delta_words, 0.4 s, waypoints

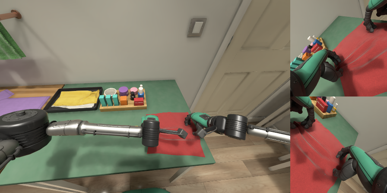R 240 486 268, -1 100 1, -27 -1 96, 40, tips 15 23 123, 24 77 125, 6 78 125, -10 41 64, -21 40 58. L 44 487 254, 0 100 1, -8 1 -100, 23, tips 16 -35 121, 23 -74 124, 6 -71 123, -10 -40 61, -21 -39 55. Base. Head -5 36. Camera 1281, 1 70 72, 100 -1 0

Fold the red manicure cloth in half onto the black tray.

R right 2 down 4 away 2 tipaway 0 open 11t500490502i500502500m500499501r500500500l500500501 L left 2 down 4 away 2 tipaway 0 open 25t498521504i500497501m500495502r500500504l500500503 B500500500 E501495
